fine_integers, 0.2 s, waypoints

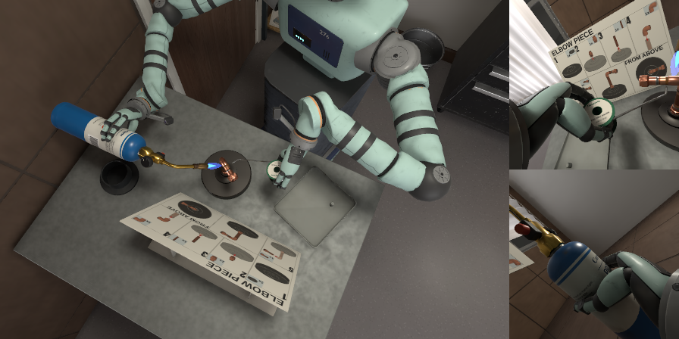R 692 -172 242, 92 38 -11, 10 4 99, 64, tips 13 3 104, 18 82 106, 4 78 106. L 456 176 187, 16 -24 -96, -83 -55 0, 49, tips 13 -8 104, 17 -69 105, 4 -69 105. Base. Camera 689 314 979, -23 -22 -95, -68 74 -1
69208,-17191,24244,10577,15849,14249,6448,1250,267,10431,1766,8191,10596,366,7760,10579,45624,17561,18677,26231,-14064,3942,4856,1269,-767,10429,1711,-6888,10529,365,-6878,10505,0,0,0

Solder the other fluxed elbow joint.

69098,-17178,24486,10555,15877,14208,4934,1650,4767,9431,1790,6616,10789,452,6211,10428,45532,17588,18789,26232,-14065,3958,3348,1493,-4375,9525,1653,-4510,10027,435,-5547,10157,-6,0,0
